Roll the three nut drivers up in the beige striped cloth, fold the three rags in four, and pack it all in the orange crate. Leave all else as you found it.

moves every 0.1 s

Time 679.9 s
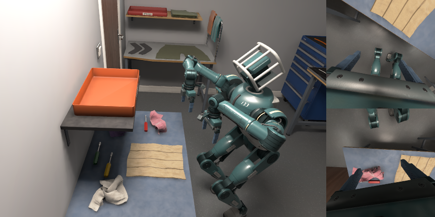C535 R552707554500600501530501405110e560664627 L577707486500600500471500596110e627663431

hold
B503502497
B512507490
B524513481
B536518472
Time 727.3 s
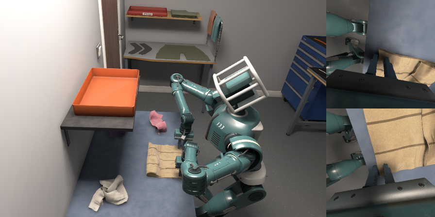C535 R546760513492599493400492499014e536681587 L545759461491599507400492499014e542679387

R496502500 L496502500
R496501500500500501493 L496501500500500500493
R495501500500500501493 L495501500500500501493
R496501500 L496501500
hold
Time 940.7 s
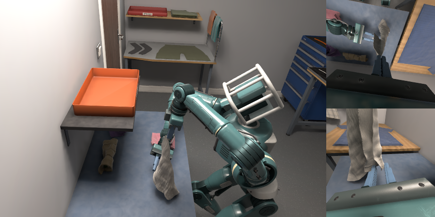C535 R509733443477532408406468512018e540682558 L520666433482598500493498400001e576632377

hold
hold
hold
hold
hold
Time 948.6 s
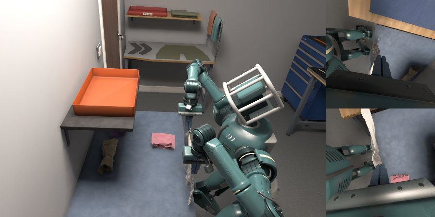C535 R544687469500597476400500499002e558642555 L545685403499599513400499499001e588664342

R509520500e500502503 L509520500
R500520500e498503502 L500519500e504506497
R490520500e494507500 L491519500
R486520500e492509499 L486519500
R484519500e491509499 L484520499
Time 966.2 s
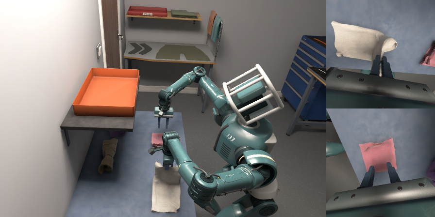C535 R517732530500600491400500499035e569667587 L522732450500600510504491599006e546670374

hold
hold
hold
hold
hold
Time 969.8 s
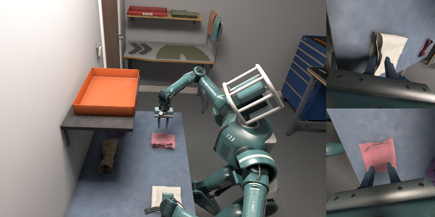C535 R517732530500600491400500499035e569667587 L521754413499579561504439579024e582695339

hold
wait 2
L500498497499500500500
L500496494498500500500
L500495494498500500500
L500495494497500500500e500494499
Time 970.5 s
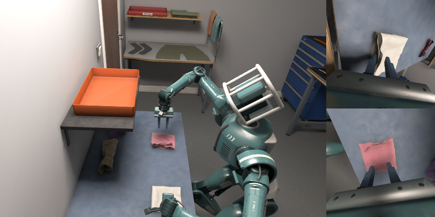C535 R517732530500600491400500499035e569667587 L521753411499581559504441581024e583695338

L500497492496500500500
L499498490495500500500
L499498490494500499500
L500498490494500500500
L500498491494500500500
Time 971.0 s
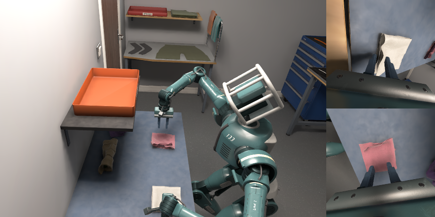C535 R517733530500600491400500499035e569667587 L520752406499586551504449586024e583692338

L500497491494500500500
L500496490493500500500
L500495489491500500500
L500494489491500499500
L500493491491500499500
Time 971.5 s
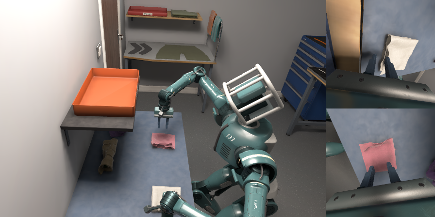C535 R517732530500600491400500499035e569667587 L521749400500593538504462593024e583691338

L500487497490500500500
L500481506489500500500
L499479510489500500500
L499478510489500500500
L500478509489500499500e481482512
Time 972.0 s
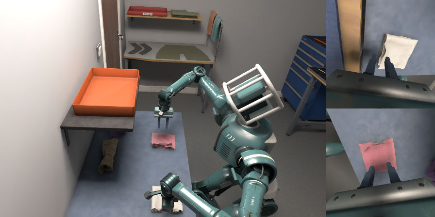C535 R517733530500600491400500499035e569667587 L520740402500598518504482598024e576685342

L500480509489500499500
L499488506493500500500
hold
L500500499
hold
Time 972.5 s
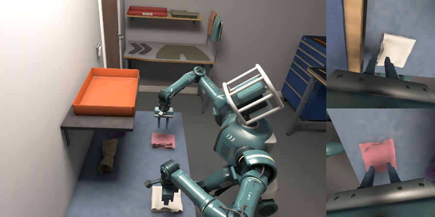C535 R517732530500600491400500499035e569667587 L520734405500600507504493600024e571680345

L501500501500499500500
L504500506500493501500
L507499511501486503500
L508498512501482503500
L508498512500482503500
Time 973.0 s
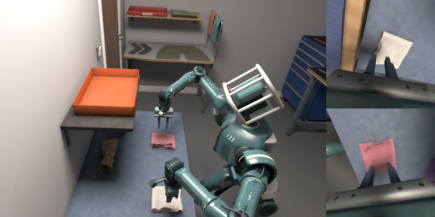C535 R517732530500600491400500499035e569667587 L523734408496600507485492599024e571680345

L508499513500482503500
L508498513501482503500
L508498512501482503500
L508499512500482503500
L508499513500482503500e494492505
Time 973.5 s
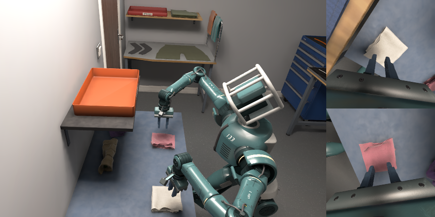C535 R517732530500600491400500499035e569667587 L528733415488599504453490588024e570678346

L508498512501482503500e494491507
L509498512501482502500
L508499511500484502500
L505499506500490502500
hold
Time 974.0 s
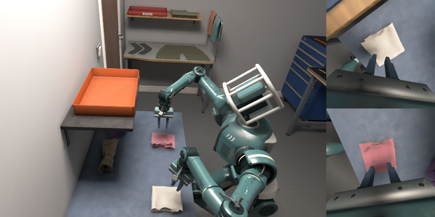C535 R517733530500600491400500499035e569667587 L532732421482598500430487571024e566675350

L500500500
hold
hold
B501498500
B502494500
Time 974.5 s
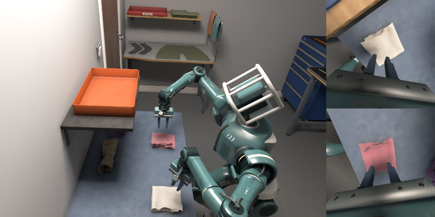C535 R516732530500600491400500499035e569667587 L531732421482598500430487570024e566675350

B504489500
B505485500
B507481500
B508477500
B509473501
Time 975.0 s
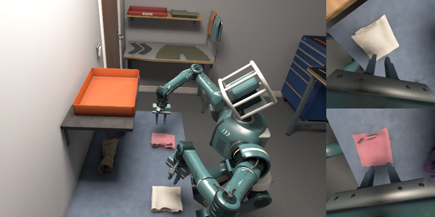C535 R513732539500600491400500499035e566667596 L528732430482598500430487570024e563675359

B509471501
B510468500
B511466500
B512465500
B512464500
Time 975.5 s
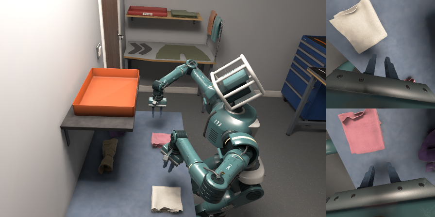C535 R506733559500600491400500499035e560667614 L521732450482598500430487570024e557675377

B512464501
B512463501
B512464500
B512465500
B511467500
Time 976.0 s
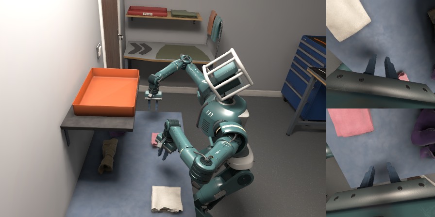C535 R499732579500600491400500499035e553667634 L515732470482598500430487570024e550675397

B510468501
B509471501
B509474500
B508478500
B506482500
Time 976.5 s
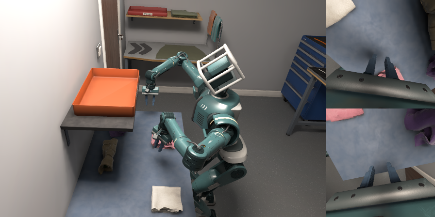C535 R494733593501600491400500499035e547667649 L509732484482598500430487570024e545675412

B505486500
B503489500
B502494500
hold
hold
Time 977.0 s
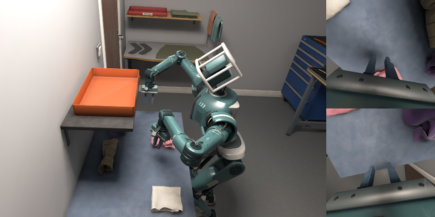C535 R493732597500600491400500499035e545667654 L508732488482598500430487570024e543675417

hold
hold
R485502496501500502500 L486503513502500503500
R471504493502500504500 L472507525504499506500
R466505492502500504500 L466508529504499507500
